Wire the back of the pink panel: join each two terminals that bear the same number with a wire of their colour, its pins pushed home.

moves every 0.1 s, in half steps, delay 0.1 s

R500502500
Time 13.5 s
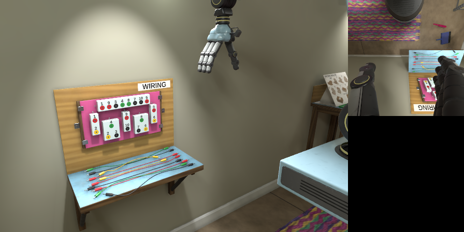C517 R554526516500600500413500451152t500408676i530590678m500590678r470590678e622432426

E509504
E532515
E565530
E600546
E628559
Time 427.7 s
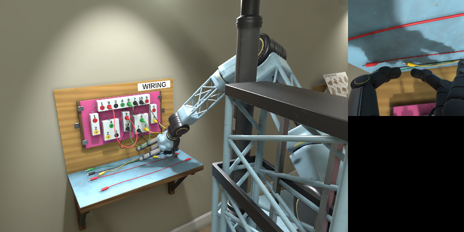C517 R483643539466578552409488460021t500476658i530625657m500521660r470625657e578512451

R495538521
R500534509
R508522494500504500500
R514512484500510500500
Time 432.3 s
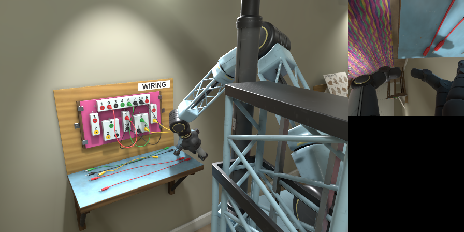C517 R529638524538581544442484580021t500477658i530625656m500521660r470625657e577504443

R464498509500524500500
R474500507501516502500
R482500505501510502500
hold
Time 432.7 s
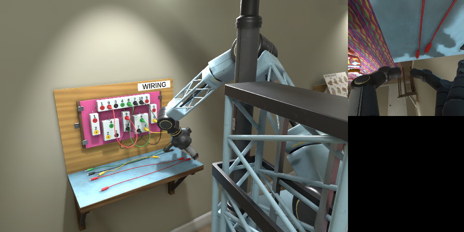C517 R522638526544582537455484588021t500477658i530625656m500521660r470625657e570510448

hold
hold
hold
R495506507
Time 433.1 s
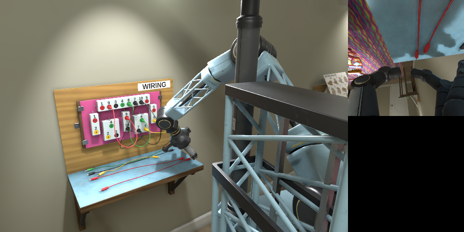C517 R522637526544582536456484589021t500477658i530625656m500521660r470625657e569511448

R489512517e484524517
R477522530
R469530541
R463534546
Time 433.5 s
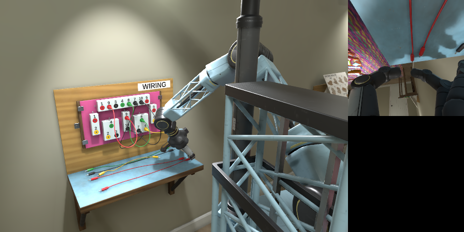C517 R519640530544582536456484589021t500477658i530625656m500521660r470625657e568514451

R463534546500500500500
R472530537
R480526526
R489524514503500501500
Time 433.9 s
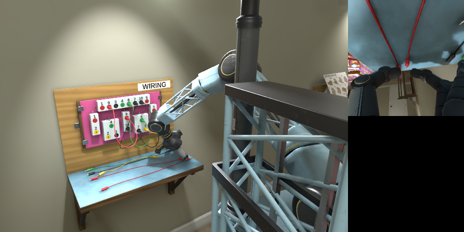C517 R511646538545582536457485589021t500477658i530625656m500521660r470625657e561525457

R496524506
R500518500
R502512499
hold
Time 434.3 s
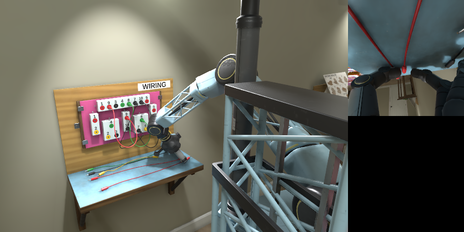C517 R510650540545582536457484589021t500477658i530625656m500521660r470625657e559528459

hold
hold
hold
hold
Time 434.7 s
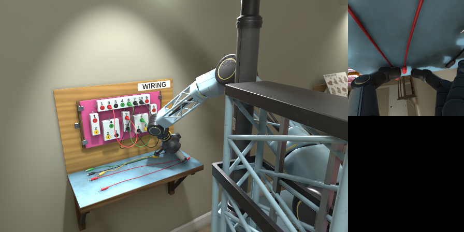C517 R510650540545582536457484589021t500477658i530625656m500521660r470625657e559529459

R499506498t500502500m500498500
R496506497t500505500m500495500
R495506498m500495500
Rm500495500
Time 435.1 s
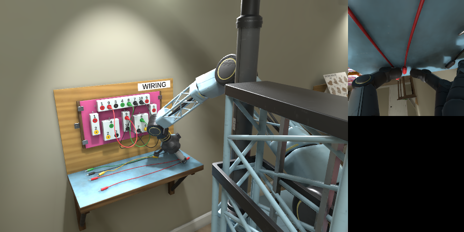C517 R510651539545582536457484589015t500480657i530625656m500518660r470625657e559529459

R500504500t500503501m500495500
Rm500495500
R502500499t500503501m500495500
R502496499t500504500m500495500
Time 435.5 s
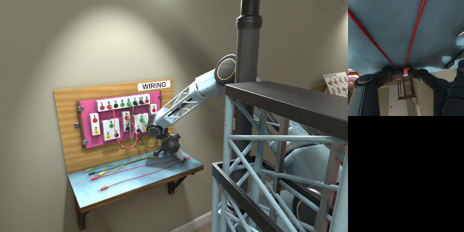C517 R509650539544582536457484589006t500483658i530625656m500513660r470625657e558529459

R504486495t500504500m500495500
R507478487t500503498i500499501m500494497r500499501
R515470472t500509494i500493506m500484490r500494505e508472485
R522470455t500515490m500476483r500493506
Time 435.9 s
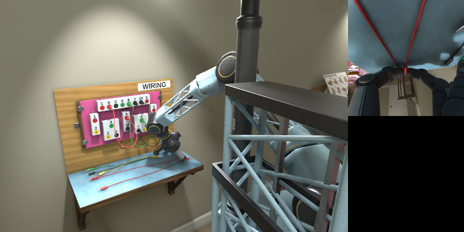C517 R510647538544582537457484589004t500484659i530625657m500511662r470624657e559526457

R527474443t500517489i500493506m500474481r500492506
R528478441i500492506r500492506
R525486451i500492506r500492506
R518492466i500492506r500492505
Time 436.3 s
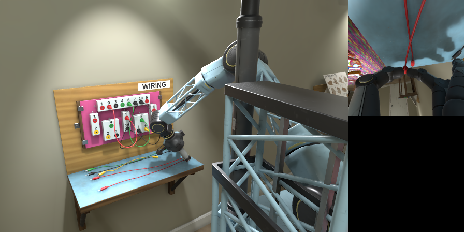C517 R515642527544582537456483588004t500484659i530615665m500511661r470615665e564517452

R510498484t500518488i500492505r500492505
Ri500492505r500492505
Ri500493504r500492505
Ri500493504r500492505
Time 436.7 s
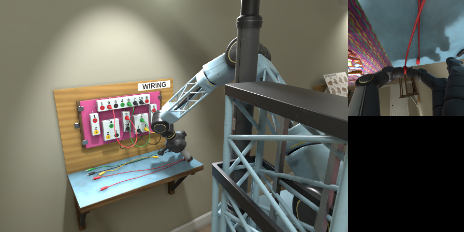C517 R516641523544582537457484589003t500484660i530606671m500511661r470605671e565513449

R502500499i500494503m500474482r500493503
hold
Ri500496502r500497501
Ri500496501r500498501
hold
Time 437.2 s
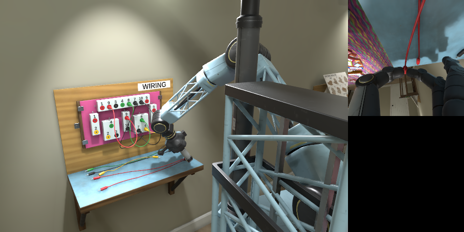C517 R516641523544582536457484589003t500484660i530598675m500511661r470596675e565513449

R497502499 B500500499
R495502498 B500500496
R492502497500498500500 B500500492
R491502496 B500500488
R486502494500496500500 B500500486
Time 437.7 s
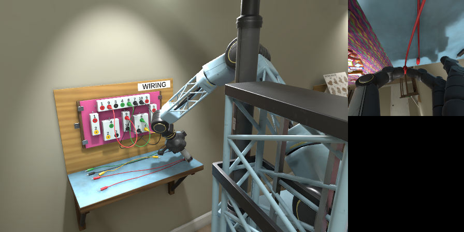C517 R517641524545582536457484589003t500484660i530595676m500511661r470595676e565514449

R479502491500496500500 B500500483
R471500489500494500500 B500500480
R467500486500494500500 B500500478
R461502486500494500500e475510501 B500500477
